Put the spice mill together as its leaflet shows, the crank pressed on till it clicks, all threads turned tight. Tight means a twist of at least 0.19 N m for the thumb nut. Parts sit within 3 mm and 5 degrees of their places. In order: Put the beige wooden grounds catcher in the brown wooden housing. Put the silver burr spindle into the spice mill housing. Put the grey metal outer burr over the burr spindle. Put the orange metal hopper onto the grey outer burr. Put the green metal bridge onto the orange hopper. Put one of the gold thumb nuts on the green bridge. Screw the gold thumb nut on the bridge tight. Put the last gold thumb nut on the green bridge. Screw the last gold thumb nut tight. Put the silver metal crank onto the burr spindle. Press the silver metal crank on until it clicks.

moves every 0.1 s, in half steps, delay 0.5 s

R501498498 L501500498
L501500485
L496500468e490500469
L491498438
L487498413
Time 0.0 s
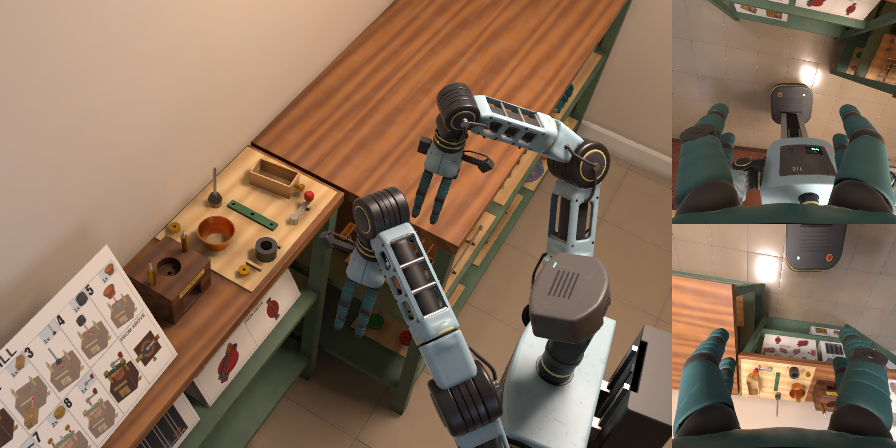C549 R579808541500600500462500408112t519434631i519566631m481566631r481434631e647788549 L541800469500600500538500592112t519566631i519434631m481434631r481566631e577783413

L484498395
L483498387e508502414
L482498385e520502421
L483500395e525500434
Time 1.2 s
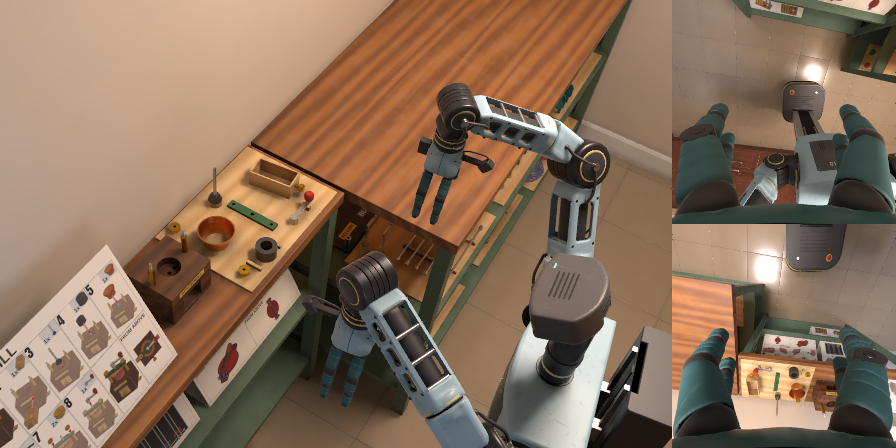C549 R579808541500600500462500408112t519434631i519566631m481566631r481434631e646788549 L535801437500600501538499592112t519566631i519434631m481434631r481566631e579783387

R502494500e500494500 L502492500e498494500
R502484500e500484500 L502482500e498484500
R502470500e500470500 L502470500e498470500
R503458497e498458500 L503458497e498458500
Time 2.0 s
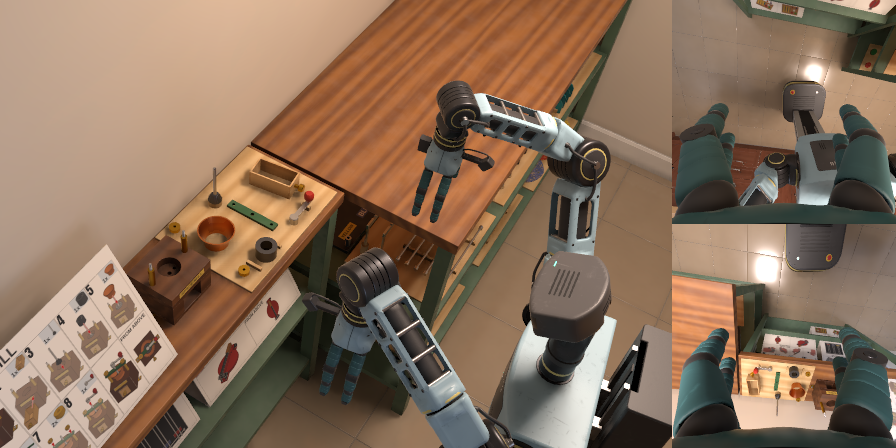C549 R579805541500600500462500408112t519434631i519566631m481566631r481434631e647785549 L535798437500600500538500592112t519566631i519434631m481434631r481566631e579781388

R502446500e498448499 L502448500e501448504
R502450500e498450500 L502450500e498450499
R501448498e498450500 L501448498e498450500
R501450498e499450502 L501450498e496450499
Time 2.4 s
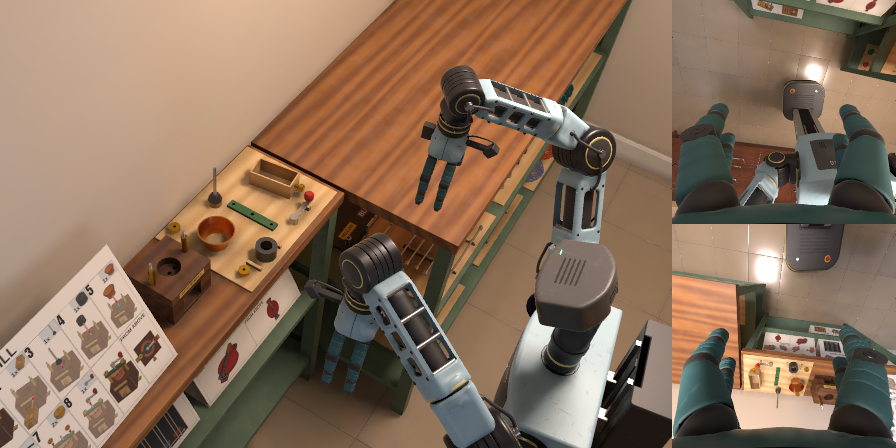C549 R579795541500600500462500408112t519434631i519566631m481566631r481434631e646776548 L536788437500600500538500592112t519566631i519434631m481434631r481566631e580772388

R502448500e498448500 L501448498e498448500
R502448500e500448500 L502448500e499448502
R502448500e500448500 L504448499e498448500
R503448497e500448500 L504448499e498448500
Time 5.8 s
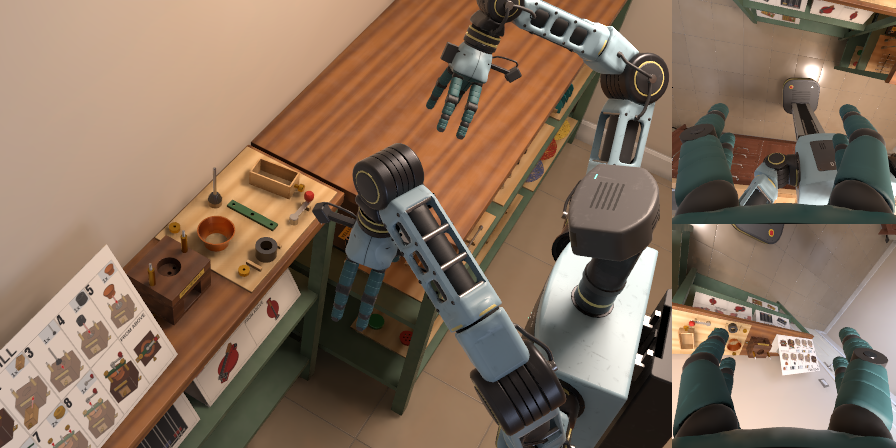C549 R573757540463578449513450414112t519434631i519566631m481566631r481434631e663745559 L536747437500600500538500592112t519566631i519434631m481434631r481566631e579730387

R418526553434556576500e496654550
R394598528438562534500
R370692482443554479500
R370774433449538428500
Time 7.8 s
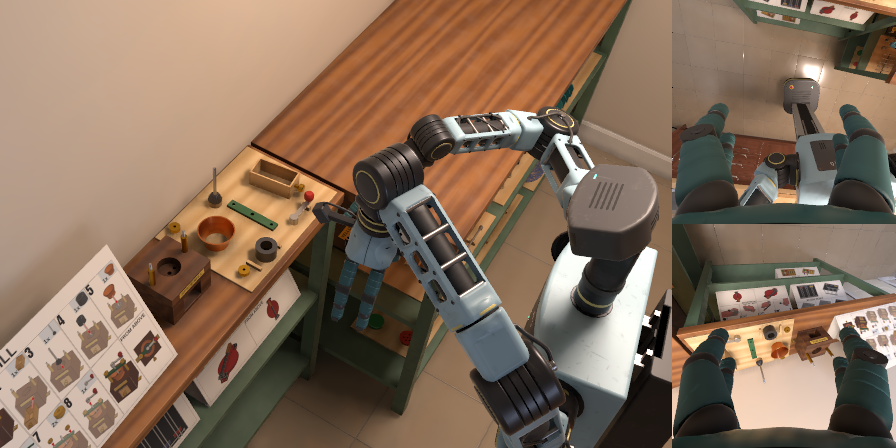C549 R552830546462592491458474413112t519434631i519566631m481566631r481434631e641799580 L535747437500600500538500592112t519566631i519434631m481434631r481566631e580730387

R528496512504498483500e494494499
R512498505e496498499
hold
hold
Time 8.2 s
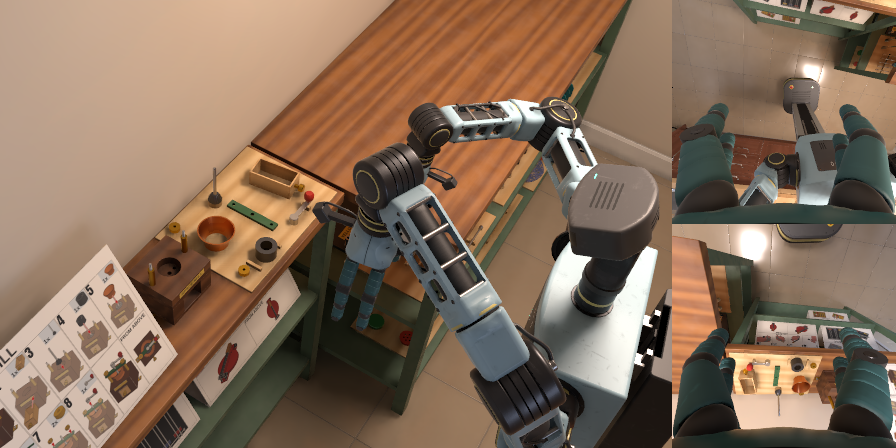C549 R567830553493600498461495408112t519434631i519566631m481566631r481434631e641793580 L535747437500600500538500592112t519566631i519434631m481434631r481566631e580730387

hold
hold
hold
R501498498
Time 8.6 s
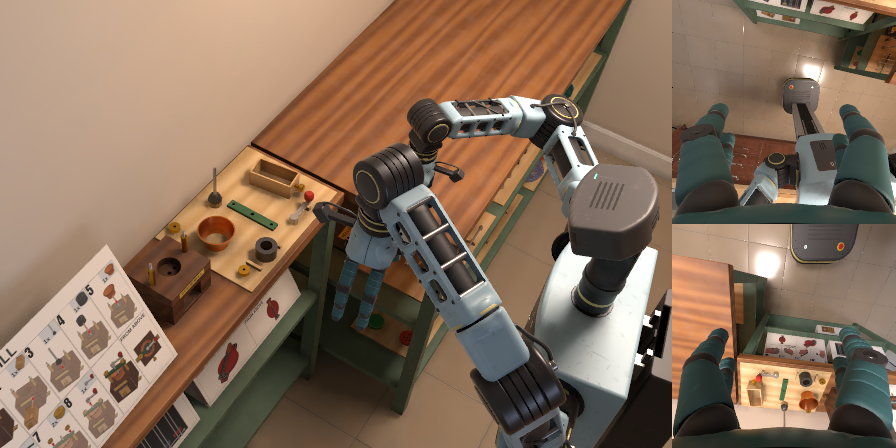C549 R571830555500600500462500407112t519434631i519566631m481566631r481434631e641793580 L535747437500600500538500592112t519566631i519434631m481434631r481566631e580730387

R503498495
hold
hold
R501498498
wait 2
B501500500
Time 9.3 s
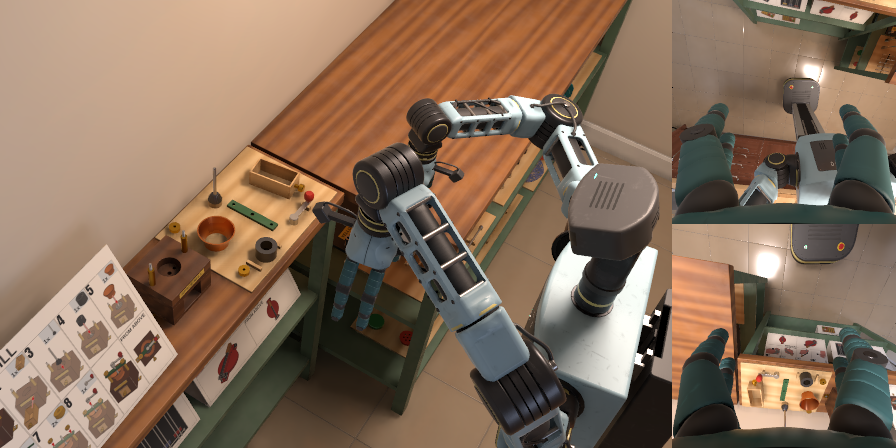C549 R571830555500600500462500408112t519434631i519566631m481566631r481434631e641793580 L535747437500600500538500592112t519566631i519434631m481434631r481566631e580730387

B506502499
B513504497
B520505495
B527507494
B534509493
B540510492
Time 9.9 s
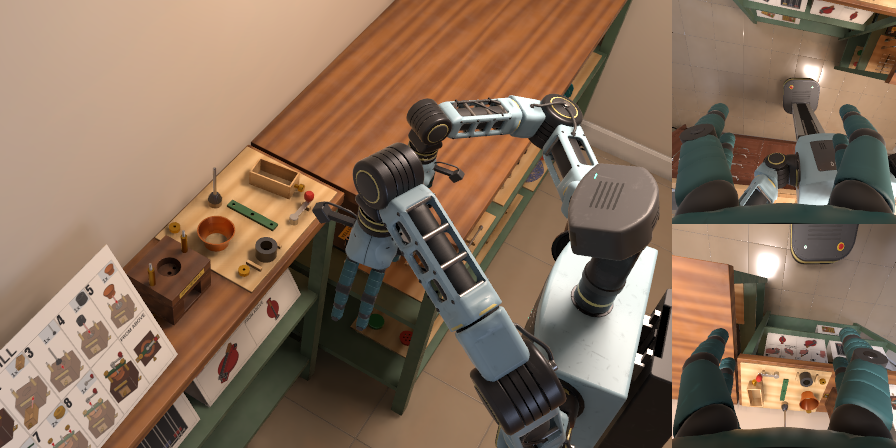C549 R571830555500600500462500408112t519434631i519566631m481566631r481434631e640793580 L535747438500600500538500592112t519566631i519434631m481434631r481566631e579730387

B545511491
B549513490
B553514489
B556515488
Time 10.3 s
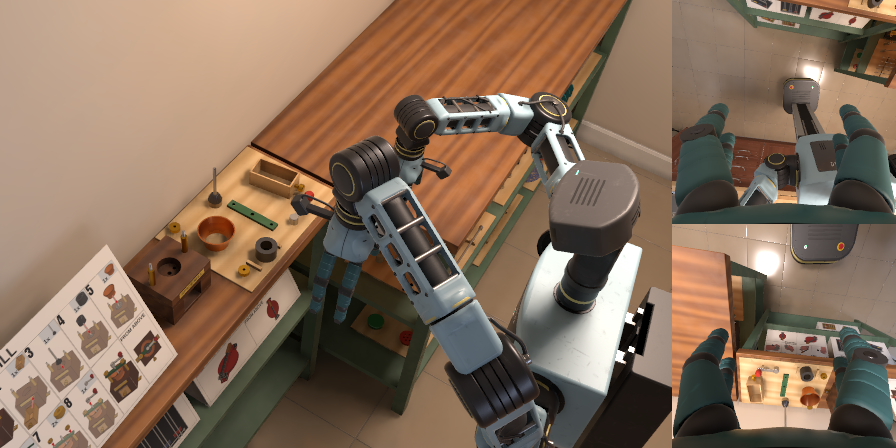C549 R561830557500600500460500408112t519434631i519566631m481566631r481434631e631793582 L524747441500600500540500592112t519566631i519434631m481434631r481566631e566730390

B558515488
B560515487
B560515487
B559515488
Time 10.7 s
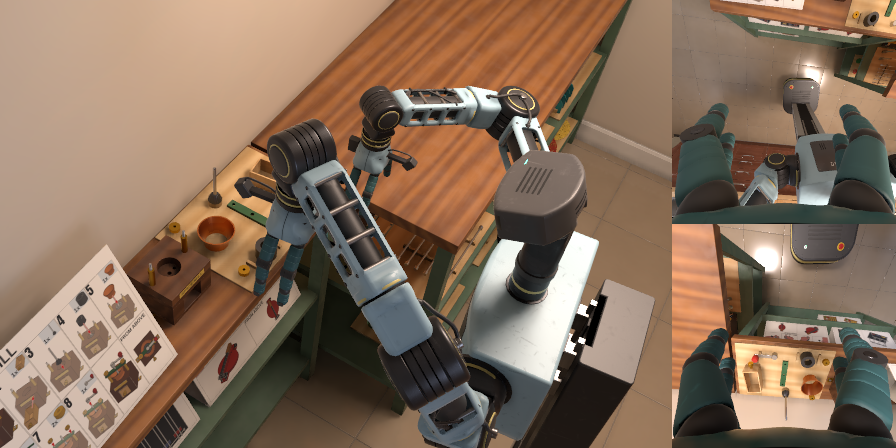C549 R543830563500600500457500409112t519434631i519566631m481566631r481434631e614793585 L502747448500600500542500591112t519566631i519434631m481434631r481566631e544730395

B557515488
B555514489
B551513489
B547512490
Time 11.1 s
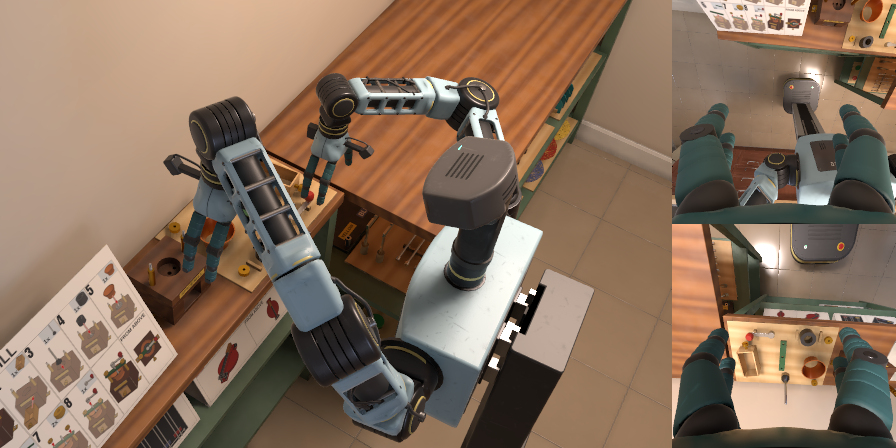C549 R522830570500600500454500411112t519434631i519566631m481566631r481434631e594793590 L477747456500600500546500589112t519566631i519434631m481434631r481566631e516730403

R504498499 B542511491
B537510492
B531508494
B524506495
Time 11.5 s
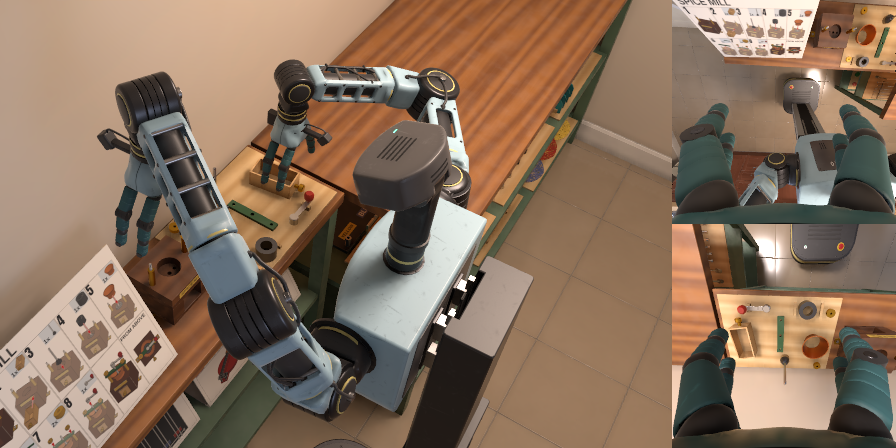C549 R502830578500600500451500413112t519434631i519566631m481566631r481434631e575792595 L453747465500600500549500587112t519566631i519434631m481434631r481566631e491730410

B516504497
B509503498
hold
hold
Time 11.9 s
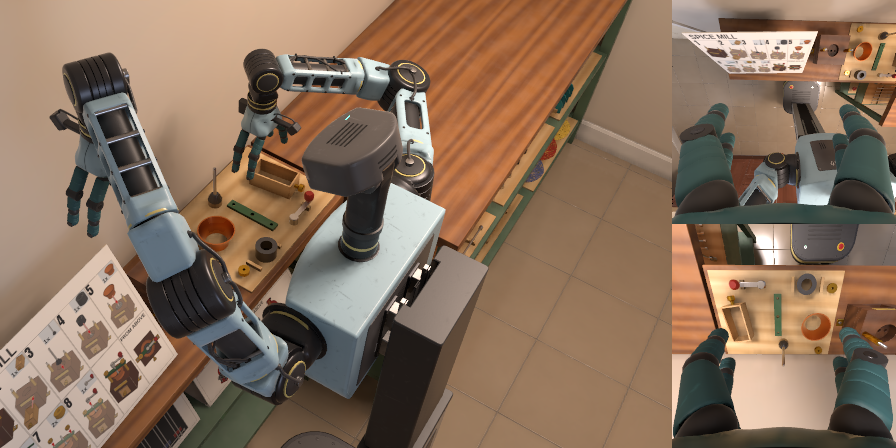C549 R490830583500600500449500414112t519434631i519566631m481566631r481434631e565792598 L438747472500600500551500586112t519566631i519434631m481434631r481566631e478730415

hold
hold
hold
hold
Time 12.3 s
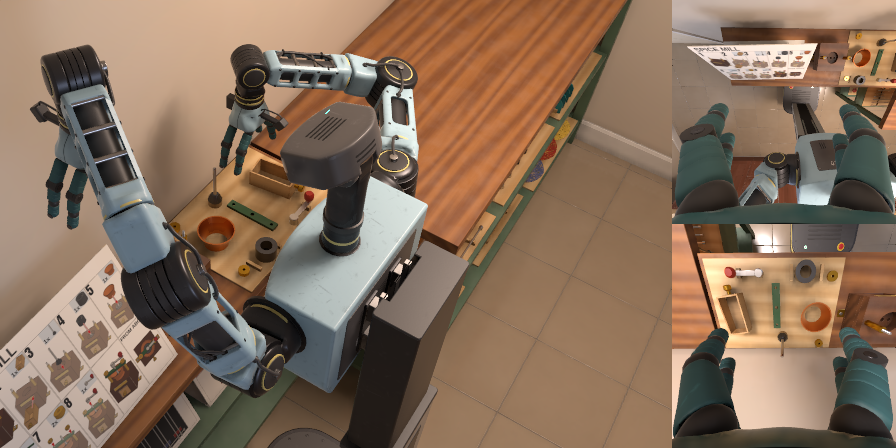C549 R485830585500600500449500414112t519434631i519566631m481566631r481434631e558792600 L433747474500600500551500586112t519566631i519434631m481434631r481566631e469730418

hold
hold
R511516510500498500500t500504500i500495500m500495500r500505500
R520536524500496500500t500512500i500488500m500488500r500512500
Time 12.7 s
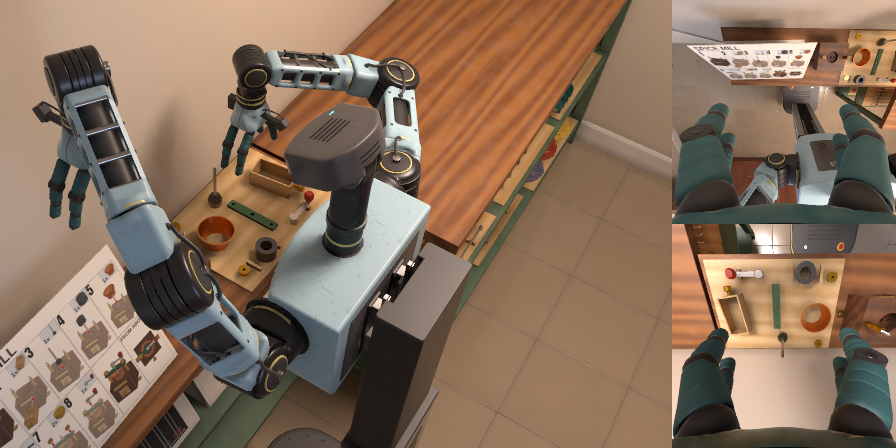C549 R485830585500600500449500414112t519434631i519566631m481566631r481434631e558793600 L433747474500600500551500586112t519566631i519434631m481434631r481566631e469730418

R531562542500494500500t500512500i500488500m500488500
R542578554500494500500t500511500i500489500m500489500r500511500
R548588562500492502500t500511500i500489500m500489500r500511500
R551592564502492501500t500504500i500497500m500497500r500503500
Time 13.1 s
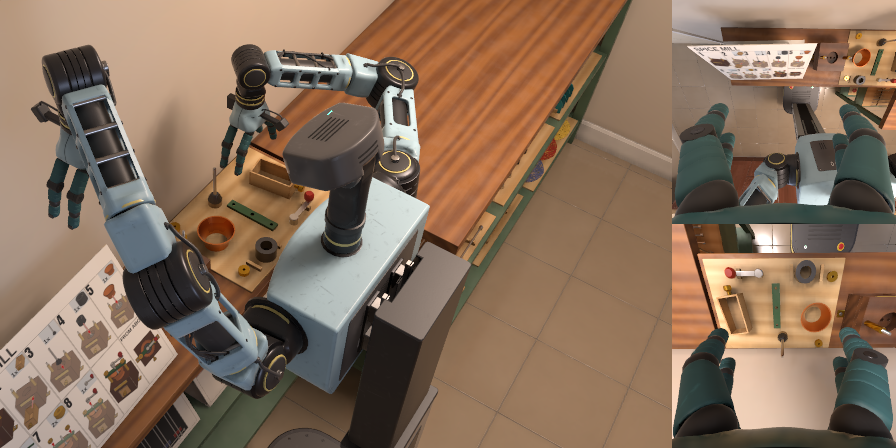C549 R485830585500600500449500414112t519435631i519565631m481565631r481435631e558793600 L433747474500600500551500586112t519566631i519434631m481434631r481566631e469730418

R551594564502492501500t500504501i500493501m500493501r500507501
R549592564502492500500t500503500i500497500m500497500r500503500
R549592564502492500500
R546590563502492500500i500498499m500498499r500502499
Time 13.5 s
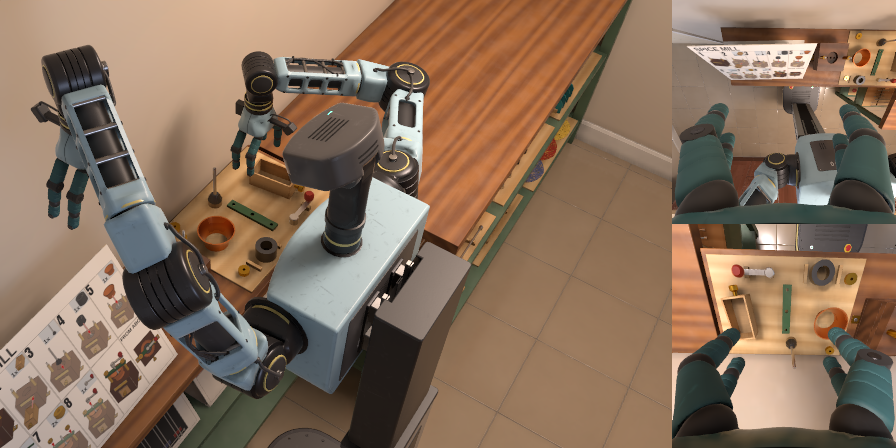C549 R491843594500600499452499412086t519449631i519552631m481552631r481448631e567795599 L433747474500600500551500586112t519566631i519434631m481434631r481566631e469730418

R540578554502494501500t500500499
R533558541502494501500t500507500i500489500m500489500r500511500
R520534524t500500499i500499500m500499500r500501500
Rt500507500i500490500m500490500r500510500
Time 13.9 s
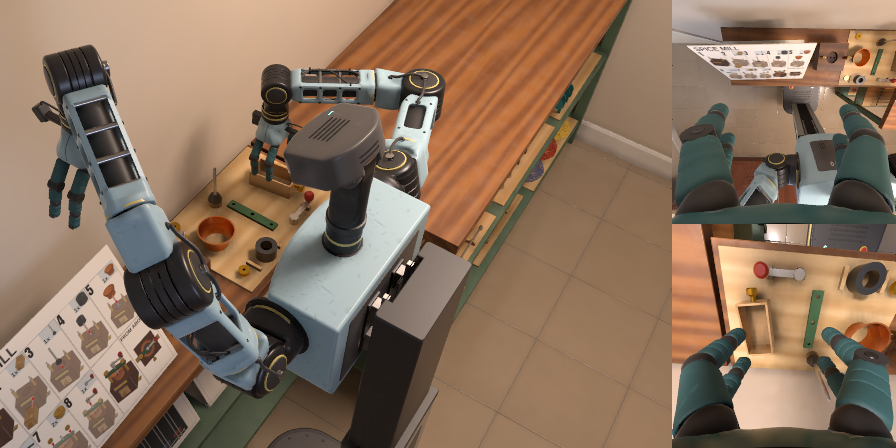C549 R500860606500600499457500410076t519454632i519547632m481547632r481453632e575797597 L433747474500600500551500586112t519566631i519434631m481434631r481566631e469730418

R502504501t500498500i500503500m500503500r500497500
hold
hold
Rt500498500
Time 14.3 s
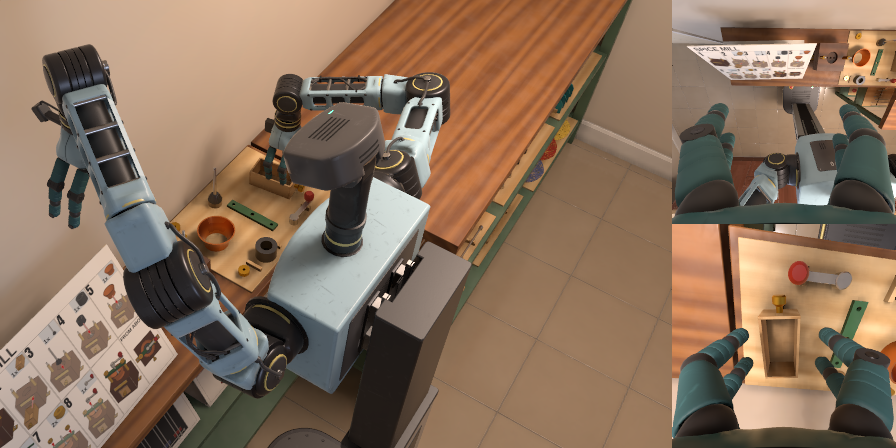C549 R506871614500600500460500408066t519458631i519541631m481541631r481459631e578797596 L433747474500600500551500586112t519566631i519434631m481434631r481566631e469730418

hold
R501500496
R501512494
R502528493
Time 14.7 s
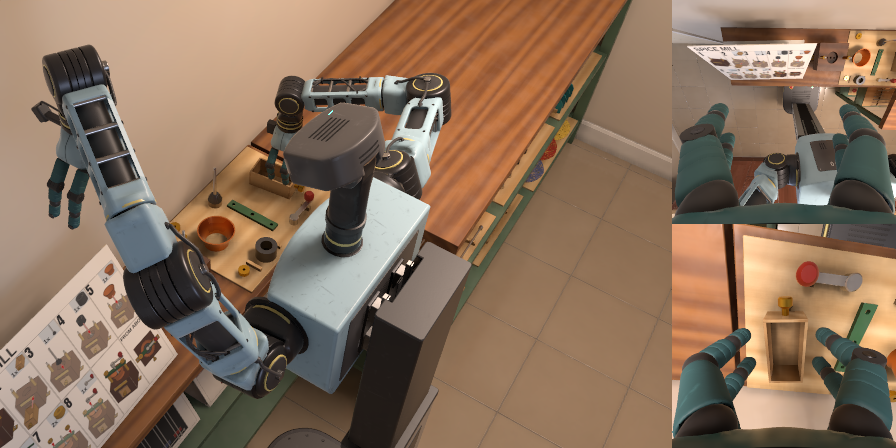C549 R506872614500600500460500408070t519457631i519543631m481543631r481457631e578797596 L433747474500600500551500586112t519566631i519434631m481434631r481566631e469730418

R502540493
R503542495
R501536498
R501528498500500500500
hold
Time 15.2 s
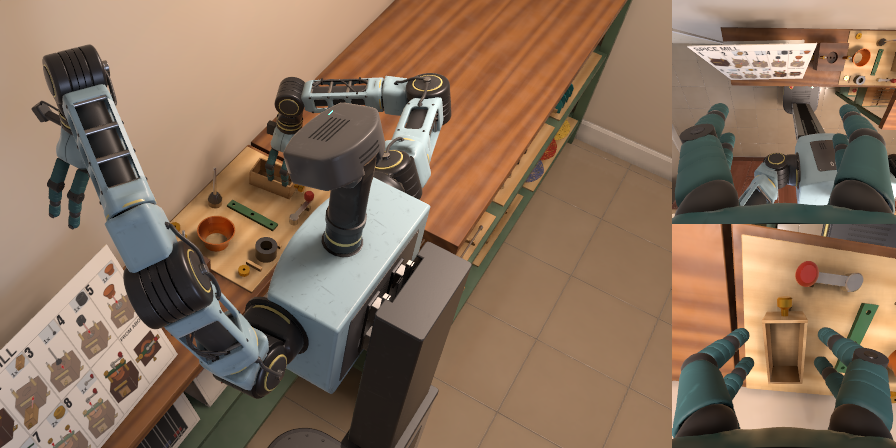C549 R506874614500600500460500408071t519456631i519543631m481543631r481456631e578798596 L433747474500600500551500586112t519566631i519434631m481434631r481566631e469730418

hold
hold
Rt500506500i500495500m500495500r500505500
Rt500512500i500489500m500489500r500511500
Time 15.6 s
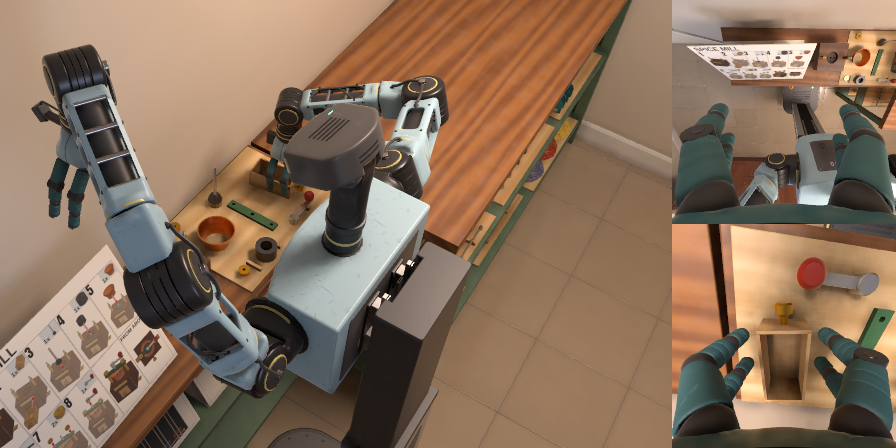C549 R506881614500600500460500408071t519456631i519543631m481543631r481456631e576800596 L433747474500600500551500586112t519566631i519434631m481434631r481566631e469730418

Ri500489500m500489500
Rt500502500i500494500m500494500r500506500
Rt500504499i500493499m500494499r500506499
Rt500510498i500485497m500485497r500514497
Rt500517496i500476494m500477494r500523494
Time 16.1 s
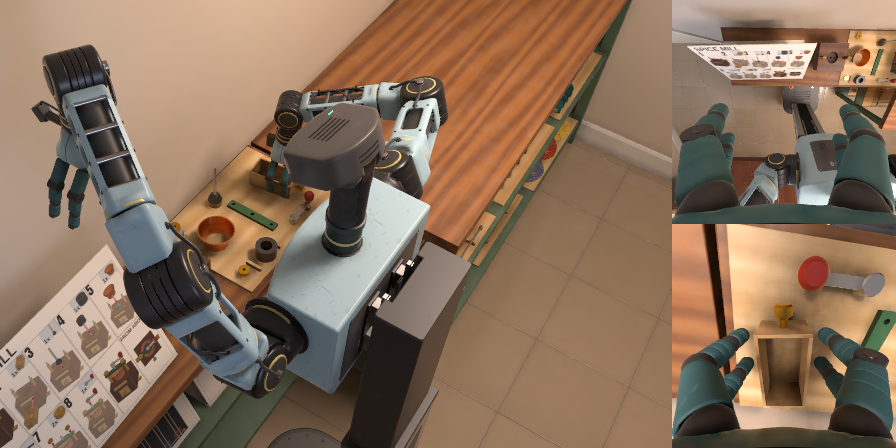C549 R506882614500600500460500408067t519459631i519542631m481542631r481458631e576800596 L433747474500600500551500586112t519566631i519434631m481434631r481566631e469730418

Rm500477494r500523494
hold
Rr500522495
hold
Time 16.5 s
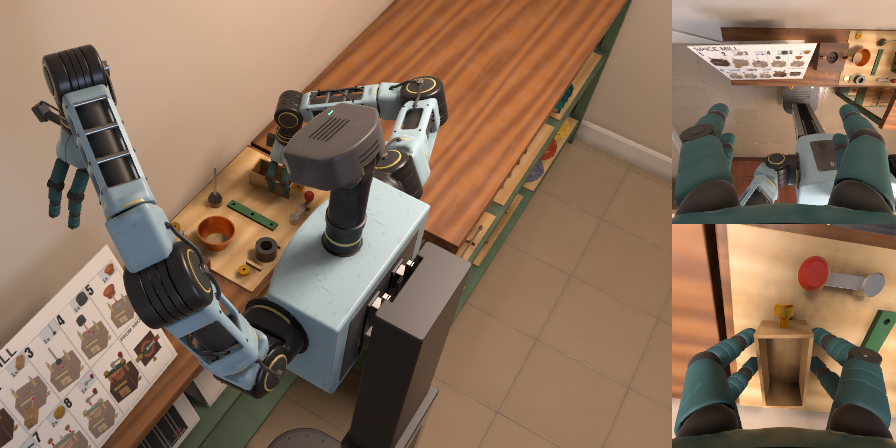C549 R506882614500600500460500408052t519466631i519534631m481534631r481466631e576800596 L433747474500600500551500586112t519566631i519434631m481434631r481566631e469730418

hold
R500478498
R499456494
R494426477
R491408455
R483410424
R476422401
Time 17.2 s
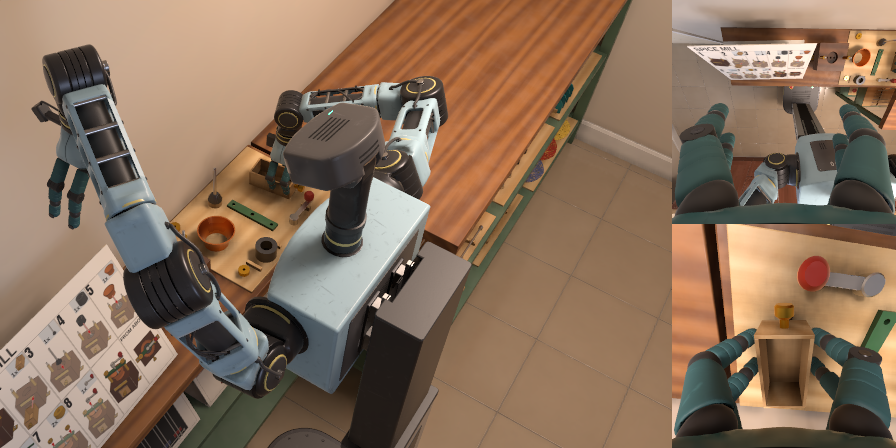C549 R506882614500600500460500408050t519467630i519534631m481533631r481467631e576800596 L433747474500600500551500586112t519566631i519434631m481434631r481566631e469730418

R471442383
R470454376
R469460372e454504513
R468462370e442506514
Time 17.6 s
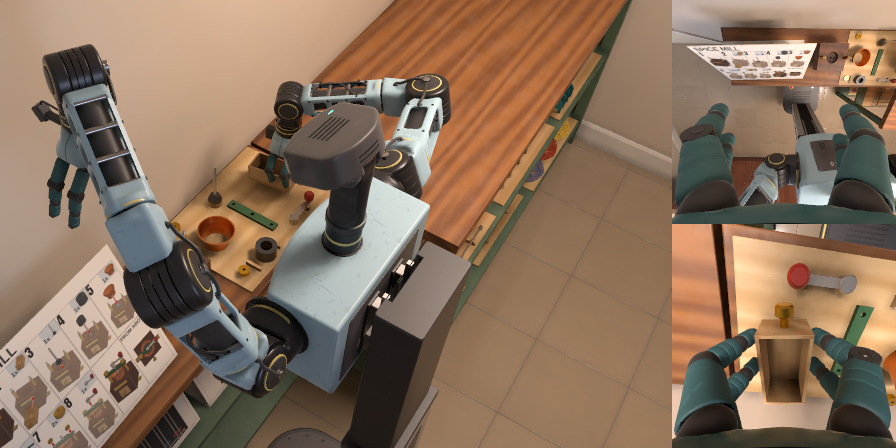C549 R505869609500600500460500408050t519467630i519534631m481533631r481467631e579797596 L433747474500600500551500586112t519566631i519434631m481434631r481566631e469730418

R468462370e430506515
R468462370
R468462370498498500500
R468462370
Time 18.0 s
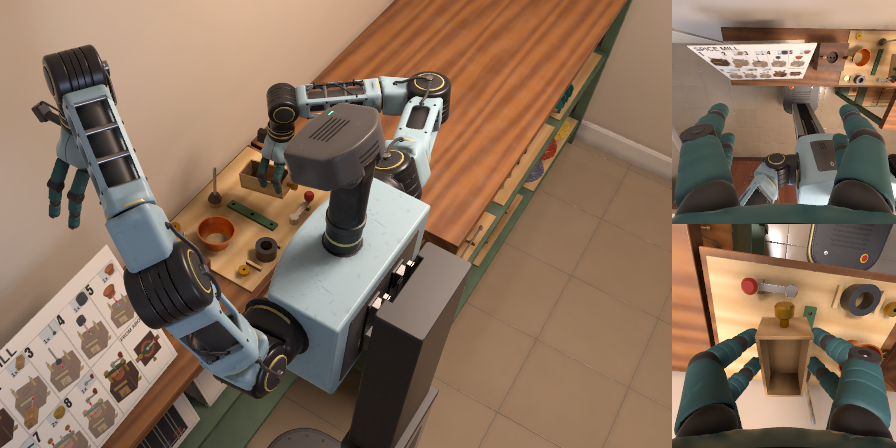C549 R500859590500600501460501408050t519467630i519534631m481533631r481467631e575797597 L433747474500600500551500586112t519566631i519434631m481434631r481566631e469730418

R468462370
R471462371
R471462371e366498473
R470464369e363494462
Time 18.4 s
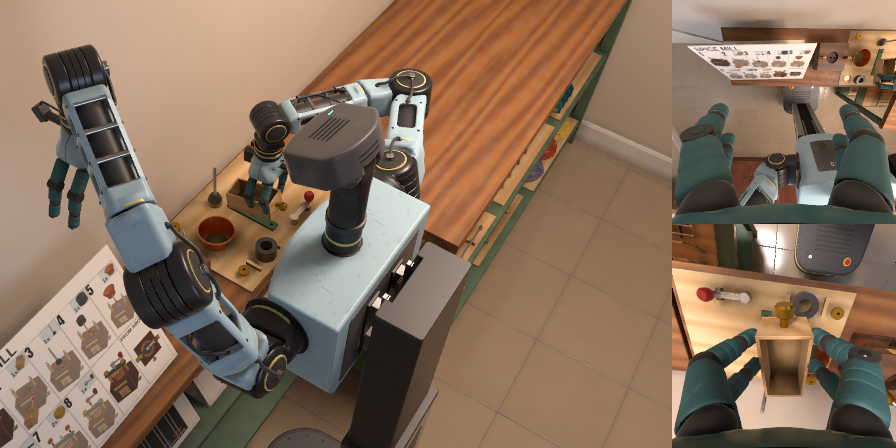C549 R494853568500600501460501408050t519467630i519534631m481533631r481467631e562799599 L433747474500600500551500586112t519566631i519434631m481434631r481566631e469730418

R468472370e367490452
R469488372e374498440
R473526389
R481566412
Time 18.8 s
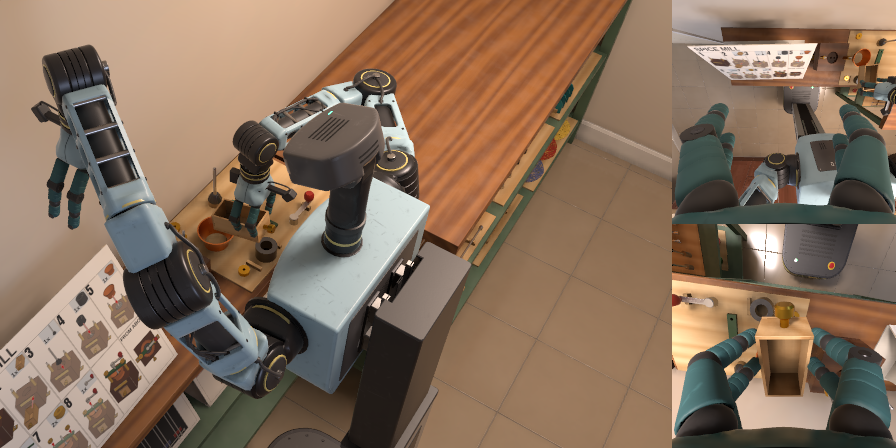C549 R488846546500600501461501408050t519467630i519534631m481533631r481467631e540800597 L433747474500600500551500586112t519566631i519434631m481434631r481566631e469730418

R489604445496500501500
R498624474
R500632492
R504630499
